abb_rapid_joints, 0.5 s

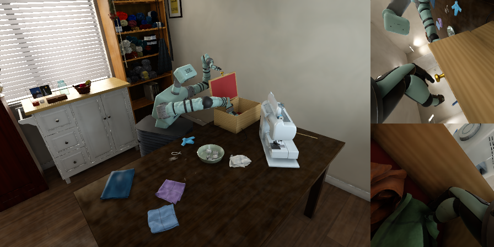R joints 126 10 -100 69 104 -99 146, 602 109 29, 3 -2 -100, 90 -44 4, 0, tips 11 30 105, 18 40 105, 4 40 106. L joints 37 81 63 120 146 -99 -28, 404 336 413, 93 -8 -37, 4 99 -11, 22, tips 13 -15 104, 13 -63 105, 5 -37 62. Torso joints 78. Base. Camera 852 -1369 845, -38 80 -47, 92 39 -8
T_ROB_R: MoveAbsJ [126.4,10.3,-100.5,68.9,104.4,-99.4,145.8], vmax, fine, tool0;
T_ROB_R: g_MoveTo 0.0;
T_ROB_R: Set_thumb [11.3,30.2,104.8];
T_ROB_R: Set_index [17.6,39.7,104.7];
T_ROB_R: Set_middle [3.5,40.2,105.7];
T_ROB_L: MoveAbsJ [37.5,80.9,63.1,120.4,146.3,-99.3,-28.4], vmax, fine, tool0;
T_ROB_L: g_MoveTo 22.3;
T_ROB_L: Set_thumb [12.8,-15.1,104.1];
T_ROB_L: Set_index [12.7,-63.3,105.1];
T_ROB_L: Set_middle [5.4,-36.6,62.4];
Set_torso [78.1];
Set_base [0.0,0.0,0.0];

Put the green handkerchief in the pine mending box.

T_ROB_R: g_MoveTo 25.2;
T_ROB_R: Set_thumb [12.4,19.4,104.2];
T_ROB_R: Set_index [17.6,60.2,105.3];
T_ROB_R: Set_middle [3.3,59.6,105.4];
T_ROB_L: g_MoveTo 22.0;
T_ROB_L: Set_thumb [12.9,-15.1,103.9];
T_ROB_L: Set_index [12.6,-63.2,105.0];
T_ROB_L: Set_middle [5.4,-36.6,61.9];
Set_base [0.1,0.1,0.0];
